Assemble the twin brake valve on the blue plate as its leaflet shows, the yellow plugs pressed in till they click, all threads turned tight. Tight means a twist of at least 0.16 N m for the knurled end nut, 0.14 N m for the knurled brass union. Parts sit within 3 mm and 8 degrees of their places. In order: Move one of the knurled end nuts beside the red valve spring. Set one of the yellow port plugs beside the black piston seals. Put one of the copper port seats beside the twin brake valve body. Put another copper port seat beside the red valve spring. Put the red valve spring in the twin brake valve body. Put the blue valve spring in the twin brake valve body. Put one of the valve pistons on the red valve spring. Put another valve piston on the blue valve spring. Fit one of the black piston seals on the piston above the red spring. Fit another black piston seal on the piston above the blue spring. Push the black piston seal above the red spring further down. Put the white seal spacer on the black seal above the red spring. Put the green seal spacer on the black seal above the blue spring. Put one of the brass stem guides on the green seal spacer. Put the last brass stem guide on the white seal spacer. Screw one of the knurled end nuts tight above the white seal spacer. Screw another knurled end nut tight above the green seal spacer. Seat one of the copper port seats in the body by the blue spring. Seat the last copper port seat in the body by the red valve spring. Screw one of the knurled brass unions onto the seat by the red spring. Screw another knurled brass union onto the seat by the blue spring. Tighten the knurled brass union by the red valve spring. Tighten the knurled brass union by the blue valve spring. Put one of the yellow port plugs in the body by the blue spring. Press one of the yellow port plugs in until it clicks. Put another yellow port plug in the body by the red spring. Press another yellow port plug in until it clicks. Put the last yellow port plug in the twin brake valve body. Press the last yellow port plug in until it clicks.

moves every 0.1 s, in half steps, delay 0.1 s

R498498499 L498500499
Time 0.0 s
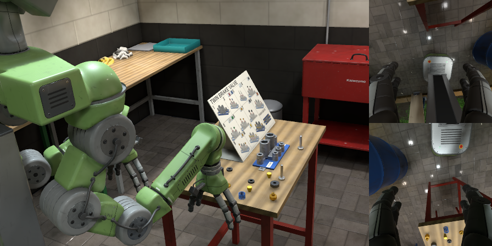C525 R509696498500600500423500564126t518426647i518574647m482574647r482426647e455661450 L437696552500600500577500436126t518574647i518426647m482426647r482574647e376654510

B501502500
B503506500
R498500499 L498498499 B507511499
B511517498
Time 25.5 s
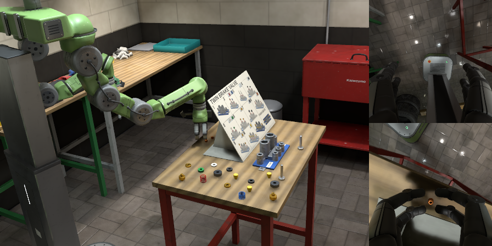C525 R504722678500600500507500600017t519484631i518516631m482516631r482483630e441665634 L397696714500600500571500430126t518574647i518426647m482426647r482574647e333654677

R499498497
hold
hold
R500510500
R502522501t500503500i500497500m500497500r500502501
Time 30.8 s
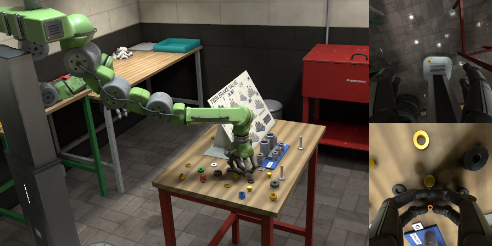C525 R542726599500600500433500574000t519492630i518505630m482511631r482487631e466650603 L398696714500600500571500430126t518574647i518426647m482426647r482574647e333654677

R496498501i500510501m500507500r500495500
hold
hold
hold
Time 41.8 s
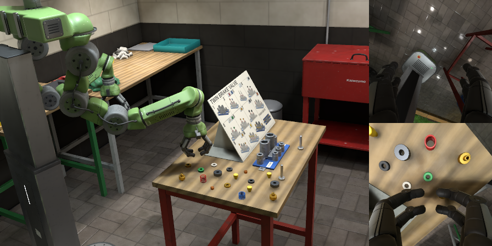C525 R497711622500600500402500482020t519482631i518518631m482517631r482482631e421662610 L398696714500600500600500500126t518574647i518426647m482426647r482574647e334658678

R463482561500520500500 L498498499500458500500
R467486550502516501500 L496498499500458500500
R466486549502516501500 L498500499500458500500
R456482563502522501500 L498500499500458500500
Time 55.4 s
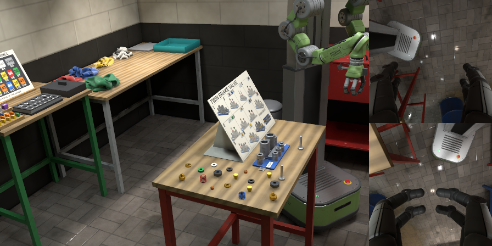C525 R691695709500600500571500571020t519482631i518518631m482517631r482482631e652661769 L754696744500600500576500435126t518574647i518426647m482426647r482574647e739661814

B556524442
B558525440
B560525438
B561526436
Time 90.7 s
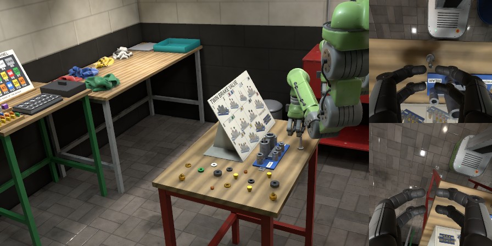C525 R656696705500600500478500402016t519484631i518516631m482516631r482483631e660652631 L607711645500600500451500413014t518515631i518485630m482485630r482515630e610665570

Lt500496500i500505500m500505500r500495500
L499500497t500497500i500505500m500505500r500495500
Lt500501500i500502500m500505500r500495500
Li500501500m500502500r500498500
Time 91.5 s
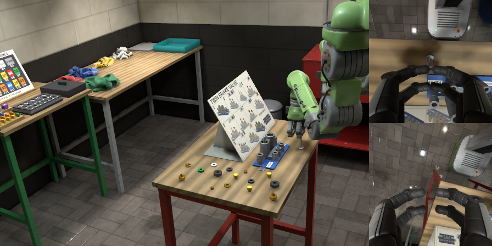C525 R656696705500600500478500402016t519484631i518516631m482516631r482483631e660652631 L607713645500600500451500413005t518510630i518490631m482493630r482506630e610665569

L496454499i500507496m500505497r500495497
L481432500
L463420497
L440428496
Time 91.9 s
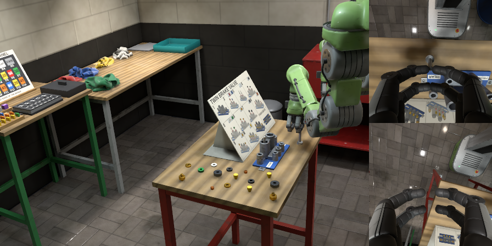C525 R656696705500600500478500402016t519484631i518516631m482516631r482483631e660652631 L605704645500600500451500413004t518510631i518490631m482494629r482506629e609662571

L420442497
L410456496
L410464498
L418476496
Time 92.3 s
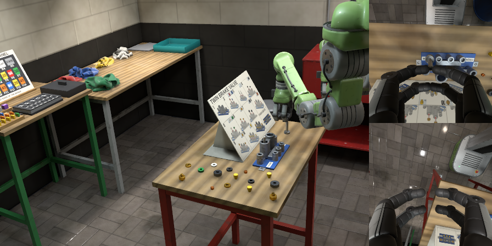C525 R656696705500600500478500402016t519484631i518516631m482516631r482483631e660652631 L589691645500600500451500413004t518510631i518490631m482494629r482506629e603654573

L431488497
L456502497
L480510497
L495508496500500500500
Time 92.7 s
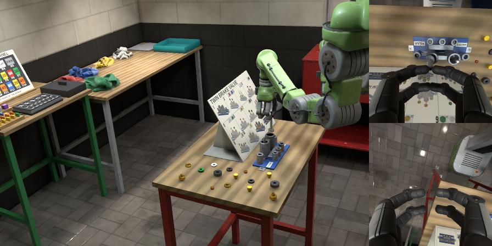C525 R656696705500600500478500402016t519484631i518516631m482516631r482483631e660652631 L574689645500600500451500413004t518510631i518490631m482494629r482506629e597651576

hold
hold
hold
hold
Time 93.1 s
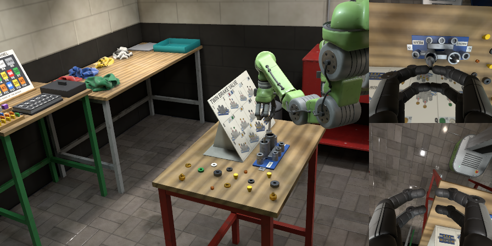C525 R656696705500600500478500402016t519484631i518516631m482516631r482483631e660652631 L573690645500600500451500413004t518510631i518490631m482494629r482506629e597652576

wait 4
L501498496
hold
hold
L501510496
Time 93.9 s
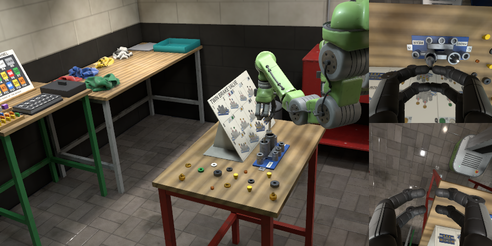C525 R656696705500600500478500402016t519484631i518516631m482516631r482483631e660652631 L574690645500600500451500413004t518510631i518490631m482494629r482506629e597652576

L501524496e501510496
L501532498e502510494
L501536496
L502548494t500496499i500506498m500504498r500496498
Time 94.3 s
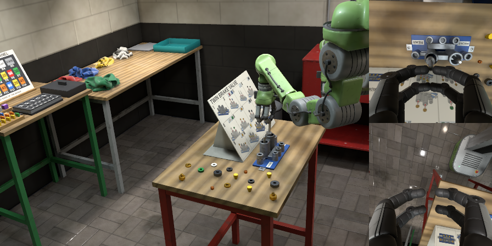C525 R657696705500600500478500402016t519484631i518516631m482516631r482483631e660652631 L574693645500600501451501413005t518510629i518490629m482494629r482506629e597653575

L498548499
L497532501t500495498i500507498r500495498
L501518498t500496498i500505498r500496498
L502506494502498501500t500499499i500502498m500501499r500499499
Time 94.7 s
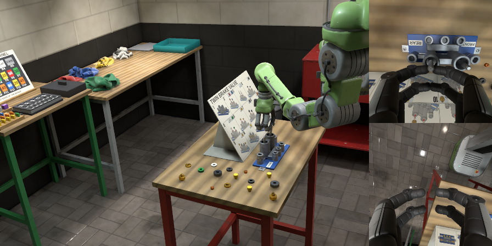C525 R656696706500600500478500402016t519484631i518516631m482516631r482483631e660652631 L573702645501600499451500413004t518510631i518490631m482494629r482506630e597657574

L503500492502496501500t500501500i500499499m500499500r500501500
L502498494500496500500t500508501i500491501m500492500r500508500
Lt500510502m500491501r500509501
Lt500506501i500495501
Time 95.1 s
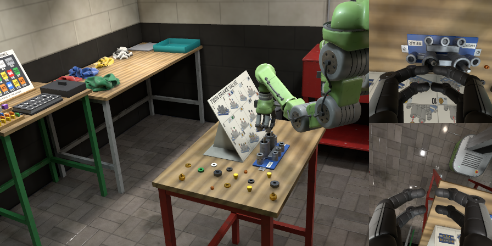C525 R656696705500600500478500402016t519484631i518516631m482516631r482483631e660652631 L574703645500600500453500412010t518513630i518488630m482490630r482510630e598658574

Lt500501500
hold
hold
L496478486t500501500i500498500m500498500r500502500
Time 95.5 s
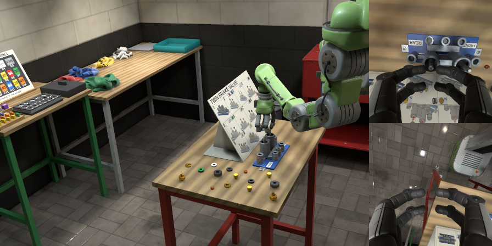C525 R656696706500600500478500402016t519484631i518516631m482516631r482483631e660652631 L573703645501600500453500412016t518516631i518485630m482484630r482515631e598658574

L490460473502504501500t500507500i500493500m500493500r500507500
L475466444502510501500i500493500r500507500
L462486416499514502500
L455502401497514501500t500501500
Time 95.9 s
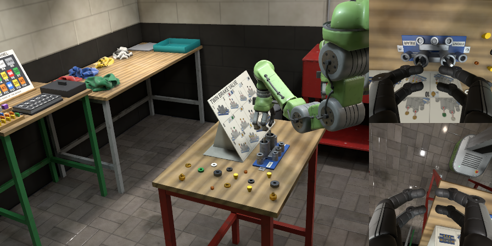C525 R656696706500600500478500402016t519484631i518516631m482516631r482483631e660652631 L570697637500600501449501414028t518522631i518479630m482479631r482521631e597657569

L452514396498516499500
L452520396498518499500
L450522395498518499500
L450522395497516501500
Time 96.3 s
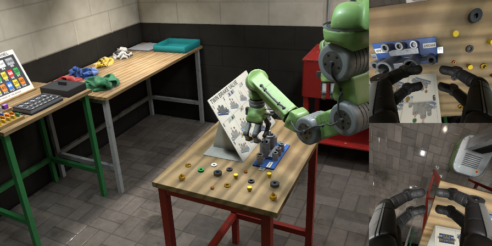C525 R656696705500600500478500402016t519484631i518516631m482516631r482483631e660652631 L559700615500600501439501421030t518523631i518477630m482477631r482523631e599659554

L451524398499516502500
L456538404499516502500
L461556414498514499500
L473572439498510499500
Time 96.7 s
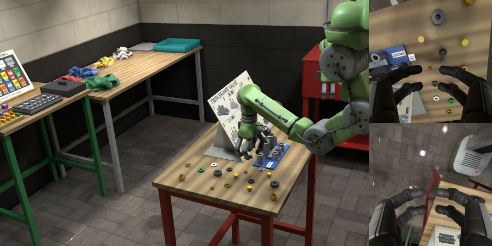C525 R656696705500600500478500402016t519484631i518516631m482516631r482483631e660652631 L549707595500600501430501429030t518523631i518477630m482477631r482523631e602662543

L485574465
L493560483
L500538494
L503516499499500502500
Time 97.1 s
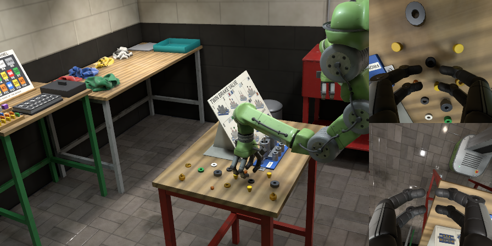C525 R656696705500600500478500402016t519484631i518516631m482516631r482483631e660652631 L545721588501600500428501431030t518523631i518477630m482477631r482523631e604667539

hold
hold
hold
hold
hold
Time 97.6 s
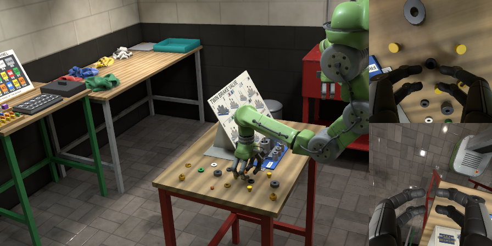C525 R656696705500600500478500402016t519484631i518516631m482516631r482483631e660652631 L546722588500600500428500431030t518523631i518477630m482477631r482523631e604668539

hold
L500500500
hold
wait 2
L501514498
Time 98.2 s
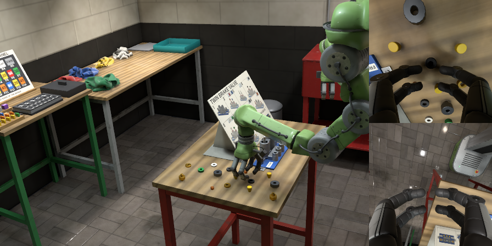C525 R656696705500600500478500402016t519484631i518516631m482516631r482483631e660652631 L545722588500600500428500431030t518523631i518477630m482477631r482523631e604668539

L501526498t500496500i500503500m500503500r500497500
L503524497t500494500i500505500m500505500r500495500
L501516496i500505500m500505500r500495500
L501508498t500497500i500505500m500505500r500495500
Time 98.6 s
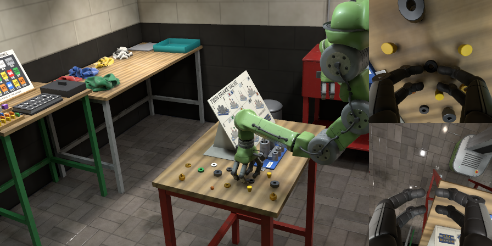C525 R656696705500600500478500402016t519484631i518516631m482516631r482483631e660652631 L545727588500600500428500431022t518518631i518481631m482481631r482519631e604669539

Lt500498500i500505500m500505500r500495500
Lt500502499i500502499m500501499r500499499
Lt500499498i500505498m500503498r500497498
Li500504497r500497498
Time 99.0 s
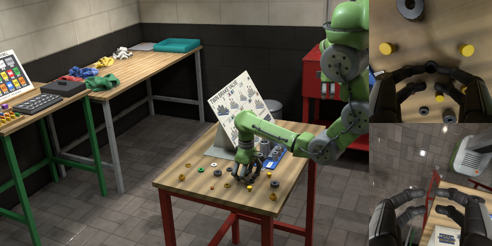C525 R656696705500600500478500402016t519484631i518516631m482516631r482483631e660652631 L545727588500600500428500431019t518518630i518483630m482485630r482515630e604670539

L501500498t500495498i500506498m500505498r500495498
Re500502500 L501486498r500495498e501490498
L501462498i500507498m500504499
L505436504t500495498i500508497
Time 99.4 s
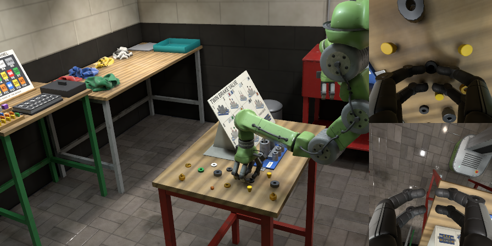C525 R656696705500600500478500402016t519484631i518516631m482516631r482483631e660652631 L545725588500600500428500431018t518518630i518483631m482489628r482510628e604669539

L509414516500498500500m500502500
L519410536500492500500r500499500
L530422559500488500500
L538440577501484498500
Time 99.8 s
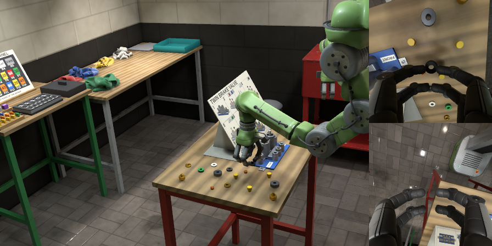C525 R656696705500600500478500402016t519484631i518516631m482516631r482483631e660653631 L548708594499600500430500428018t518518631i518484631m482492628r482509627e603664541

L541456589501482498500
L543466594500480500500
L545470595500480500500
L543476588503482499500
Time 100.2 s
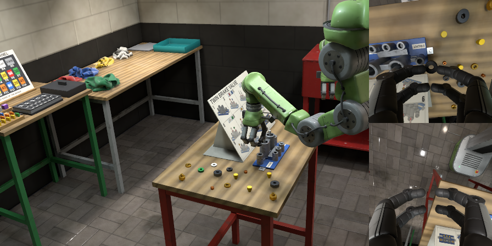C525 R656696705500600500478500402016t519484631i518516631m482516631r482483631e660653631 L557699613499600499441499419018t518518631i518484631m482492628r482508627e599660551

L538484577503484499500
L529496557503488499500
L516508531503492499500
L507512511
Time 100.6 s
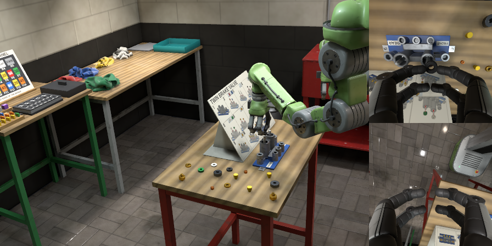C525 R656696706500600500478500402016t519484631i518516631m482516631r482483631e660653631 L565697629500600500450500413018t518518631i518484631m482492628r482508627e597658562

L502506501
hold
hold
hold
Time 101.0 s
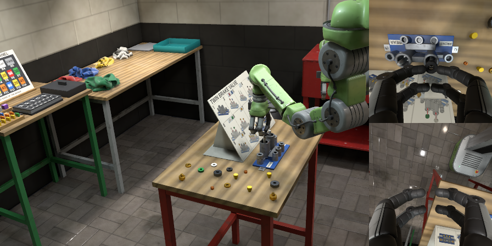C525 R656696705500600500478500402016t519484631i518516631m482516631r482483631e660653631 L565698630500600500451500413018t518518631i518484631m482492628r482508627e597659563

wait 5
L501498496
hold
hold
L501512496
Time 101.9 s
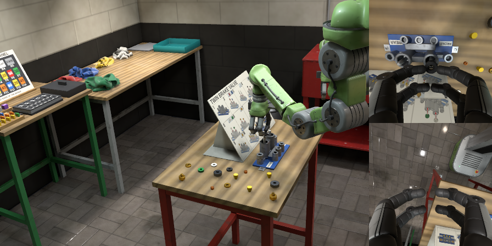C525 R656696705500600500478500402016t519484631i518516631m482516631r482483631e660653631 L565698630500600500451500413018t518518631i518484631m482492628r482508627e597659563

L499526497
L501532498
L501530498
L501524498
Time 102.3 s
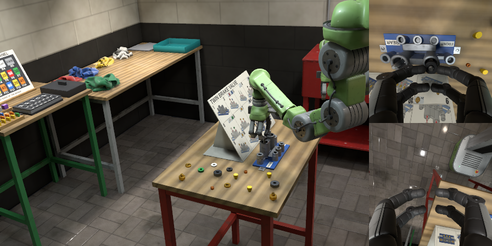C525 R656696705500600500478500402016t519484631i518516631m482516631r482483631e660653631 L565704630500600500451500413018t518518631i518484631m482492628r482508627e597661563

L501516496t500496498i500506497
L501506496500496500500t500499499i500502499
L499502496500494500500t500501500i500499500m500499500r500501500
Lm500498500r500502500
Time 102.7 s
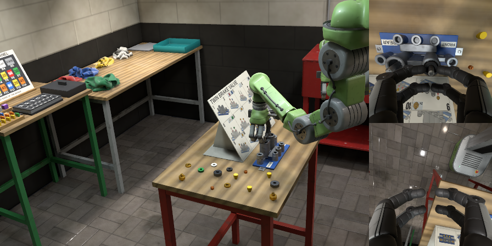C525 R656696705500600500478500402016t519484631i518516631m482516631r482483631e660653631 L565707630500600500452500412018t518518631i518484631m482492628r482508627e597663562

L501498498t500502500i500497500m500497500r500503500
Lt500504500i500496500m500493501r500507501
Lt500504500i500495500m500490502r500510502
Lt500502500m500491502r500509503
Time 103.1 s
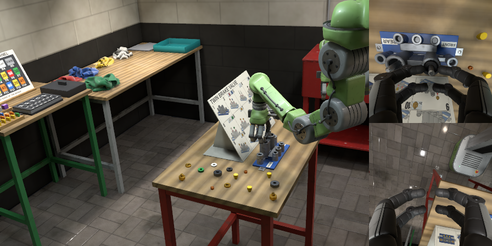C525 R656696705500600500478500402016t519484631i518516631m482516631r482483631e660653631 L565707630500600500453500412025t518521631i518481631m482487628r482513628e597663562

Lm500494502r500506502
hold
L501496496m500498501r500502501
L499474496t500501500i500499499m500498500r500502500
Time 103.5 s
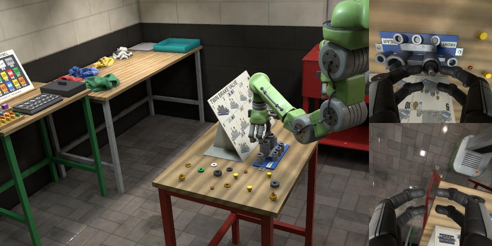C525 R656696705500600500478500402016t519484631i518516631m482516631r482483631e660653631 L565707630500600500453500412029t518522631i518478631m482479631r482521630e597663562

L496452494500506500500m500498500r500502500
L484444490499522502500
L468452482500540500500
L448482473500564500500
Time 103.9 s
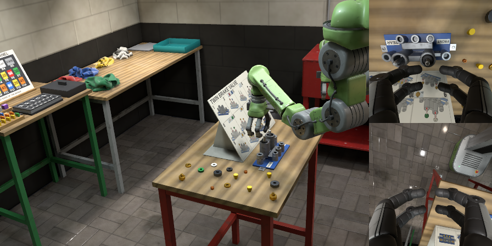C525 R656696705500600500478500402016t519484631i518516631m482516631r482483631e660652631 L562697628500600500444500417030t518523631i518477630m482477631r482523630e597659563

L432518463500584500500
L425544461500594500500
L423554460499596502500
Re500502500 L425560461499594502500e479496488
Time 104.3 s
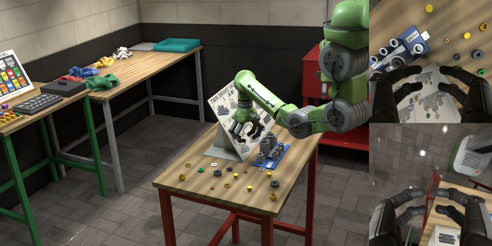C525 R656696705500600500478500402016t519484631i518516631m482516631r482483631e660653631 L548702621501600500406501466031t518523631i518477630m482477631r482523630e592657561

L429564462499590502500e476498491
L442564471501574503500
L459564477501554503500
L477548488501530503500
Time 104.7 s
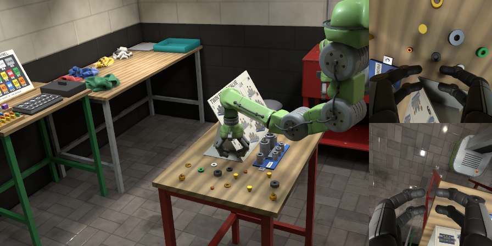C525 R656696705500600500478500402016t519484631i518516631m482516631r482483631e660653631 L534716615501600500403501525031t518523631i518477630m482477631r482523630e587657559

L494532494502512501500
L501514498
hold
hold
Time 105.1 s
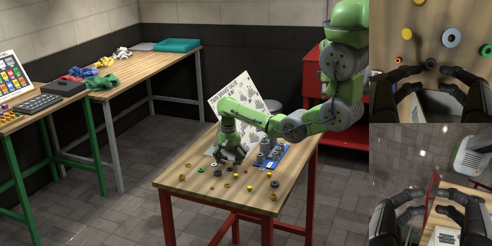C525 R656696705500600500478500402016t519484631i518516631m482516631r482483631e660653631 L531722614500600500406500534031t518523631i518477630m482477631r482523630e586659559

hold
hold
L499514496
L500526494t500496500i500503500m500503500r500497500
L501524496t500494500i500508500m500505500r500495500
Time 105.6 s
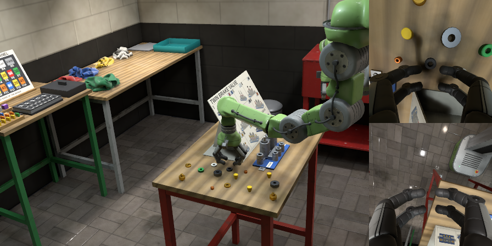C525 R656696705500600500478500402016t519484631i518516631m482516631r482483631e660653631 L531723614500600500406500534031t518523631i518477630m482477631r482523630e586659559

L501516498499500502500i500505500m500505500
L501508498t500497500i500505500m500505500r500495500
Lt500503500i500501500m500505500r500495500
Lt500502500m500501500r500499500
